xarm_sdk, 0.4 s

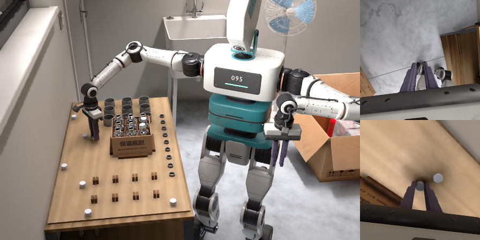R 262 -678 32, 0 0 -100, -49 -87 0, 25. L 363 239 206, 0 0 -100, 36 -93 0, 20. Base. Camera 1655 373 1145, -79 -33 -51, -39 92 0
right.set_servo_cartesian([262.4, -678.0, 32.3, 179.8, -0.1, -29.6])
right.set_gripper_position(169)
left.set_servo_cartesian([362.9, 238.7, 206.3, 179.9, 0.0, 20.9])
left.set_gripper_position(131)
base.move(0.0, 0.0, 0.0)

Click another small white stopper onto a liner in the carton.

right.set_servo_cartesian([262.9, -676.2, 62.3, 179.8, 0.0, -29.6])
right.set_gripper_position(0)
